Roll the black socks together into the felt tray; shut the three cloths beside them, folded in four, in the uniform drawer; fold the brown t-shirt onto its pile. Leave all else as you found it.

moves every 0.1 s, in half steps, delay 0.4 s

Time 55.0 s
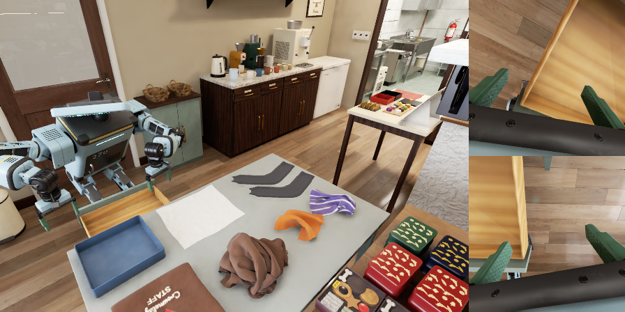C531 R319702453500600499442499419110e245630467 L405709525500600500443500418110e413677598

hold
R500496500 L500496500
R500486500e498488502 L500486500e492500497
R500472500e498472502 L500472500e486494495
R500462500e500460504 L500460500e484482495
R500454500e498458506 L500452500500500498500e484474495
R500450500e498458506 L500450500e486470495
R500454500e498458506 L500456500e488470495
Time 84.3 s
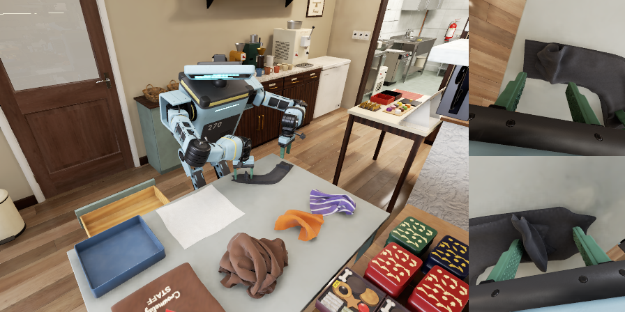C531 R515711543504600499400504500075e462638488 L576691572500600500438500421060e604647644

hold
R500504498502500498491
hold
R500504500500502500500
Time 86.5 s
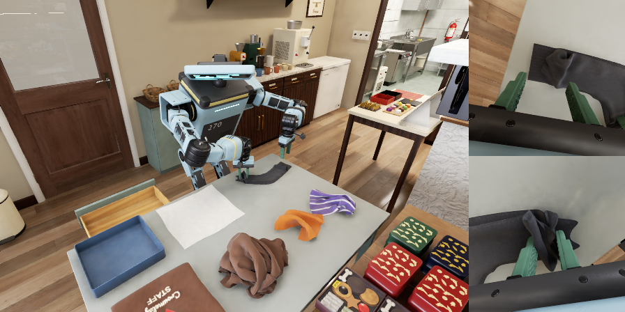C531 R515711543505600499400505500019e462638488 L576691572500600500438500421060e604647644

hold
hold
hold
R498504500500500500495
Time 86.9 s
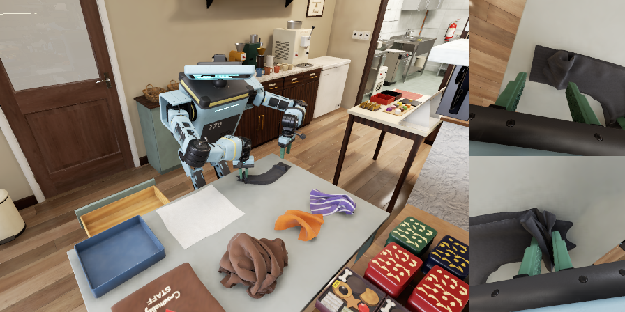C531 R515711543505600499400505500011e462638488 L576691572500600500438500421060e604647644

R498504500500500500495
hold
hold
hold
hold
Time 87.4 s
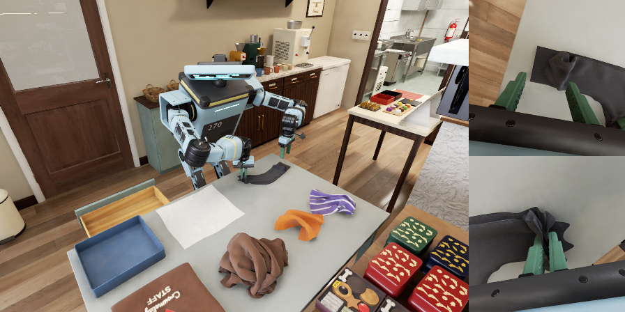C531 R515711543505600499400505500008e462638488 L576691572500600500438500421060e604647644

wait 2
R502492498502502502500
R506480496
R512470497500502502500
R516462497500502502500
R518456497500502502500
R518452495500502502500
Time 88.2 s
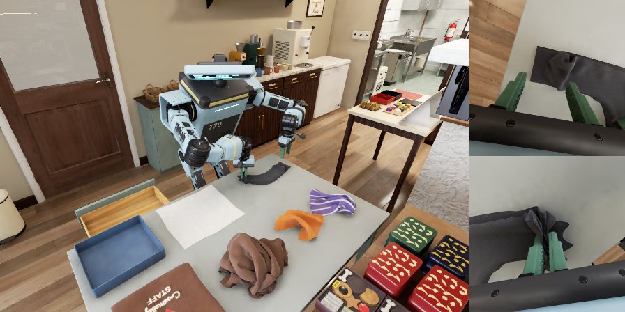C531 R516709542504600500400504501008e462637488 L576691572500600500438500421060e604647644

R520452496500504502500e514466503
R520452496500504502500
R520452496500504502500
R518454495
